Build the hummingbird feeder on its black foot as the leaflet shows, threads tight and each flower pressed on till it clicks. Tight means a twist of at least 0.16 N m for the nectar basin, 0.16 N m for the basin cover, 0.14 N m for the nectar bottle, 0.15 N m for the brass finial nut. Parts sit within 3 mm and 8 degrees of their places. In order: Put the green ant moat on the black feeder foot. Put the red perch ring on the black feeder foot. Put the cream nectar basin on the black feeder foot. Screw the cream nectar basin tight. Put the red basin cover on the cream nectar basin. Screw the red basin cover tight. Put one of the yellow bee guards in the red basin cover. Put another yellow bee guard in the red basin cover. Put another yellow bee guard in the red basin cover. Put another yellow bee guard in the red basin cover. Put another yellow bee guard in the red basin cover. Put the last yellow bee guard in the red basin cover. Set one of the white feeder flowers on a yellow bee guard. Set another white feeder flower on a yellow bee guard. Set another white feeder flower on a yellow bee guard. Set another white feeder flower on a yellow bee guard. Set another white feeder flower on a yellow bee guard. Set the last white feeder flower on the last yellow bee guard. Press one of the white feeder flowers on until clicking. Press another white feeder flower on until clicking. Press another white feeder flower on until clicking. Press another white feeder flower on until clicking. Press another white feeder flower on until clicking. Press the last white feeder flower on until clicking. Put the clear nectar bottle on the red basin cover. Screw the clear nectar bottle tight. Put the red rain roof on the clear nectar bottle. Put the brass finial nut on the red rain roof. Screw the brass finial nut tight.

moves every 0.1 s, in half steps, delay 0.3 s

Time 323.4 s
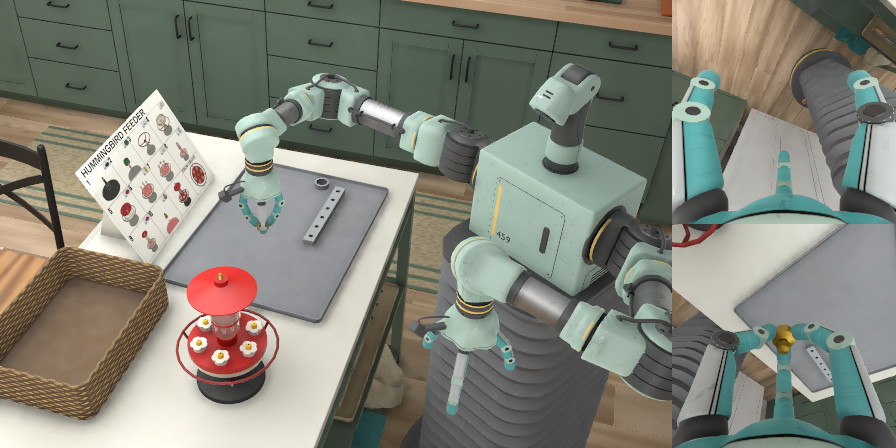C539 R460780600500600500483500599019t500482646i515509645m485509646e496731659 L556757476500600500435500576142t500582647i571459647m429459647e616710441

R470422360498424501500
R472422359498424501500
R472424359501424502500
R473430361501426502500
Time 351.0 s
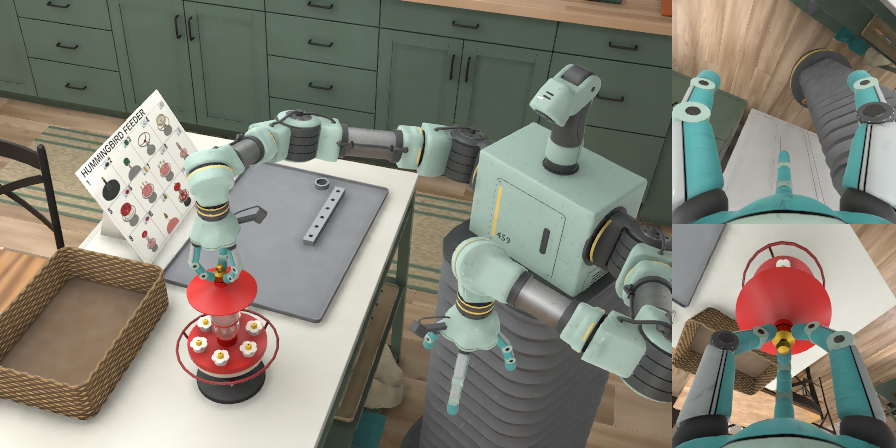C539 R445761539500600500488500401020t500482646i516509646m485509645e482719598 L556757475500600500435500576142t500582647i571459647m429459647e616710441

R504498501500436500500t500494500i505503500m494503500
R504498501500400500500i505503501m494503501
R504496501500374500500t500496501
R504496501500362500500
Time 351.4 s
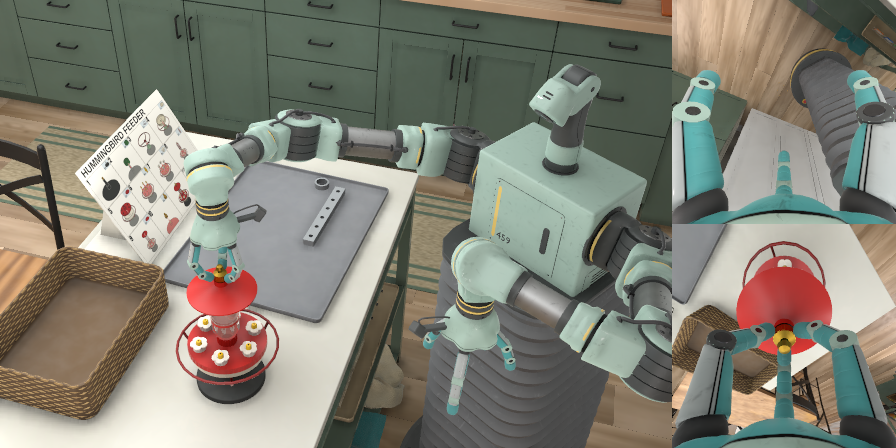C539 R445761539500600500494500400026t500479646i519511646m483511646e482718598 L556757475500600500435500576142t500582647i571459647m429459647e616710441

R503496501498358501500
R503498501498358501500
R503498501500358500500
R504498501500358500500
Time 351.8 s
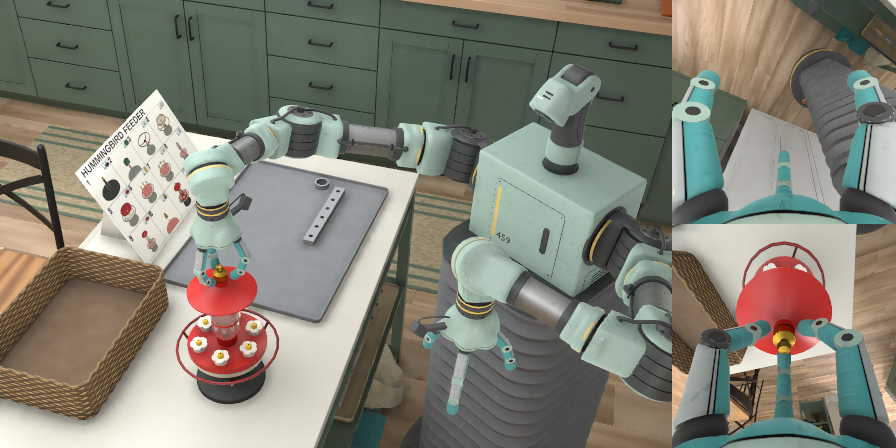C539 R446761539500600500553500415037t500473647i523513647m477513646e482716598 L556757475500600500435500576142t500582647i571459647m429459647e616710441

R504496501500358500500
R504496501500358500500
R503496501500358500500
R503496501500358500500
